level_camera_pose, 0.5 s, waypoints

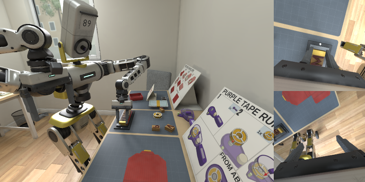R -270 175 367, 0 100 0, -40 0 -91, 110. L -99 400 627, -4 96 -28, -99 0 14, 41. Base. Camera 437, -1 33 94, 100 4 0
R433544342500600500460500409110 L475600407496596472401500514041 B500500500

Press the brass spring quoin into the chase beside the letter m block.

L475600407496596472401500514030
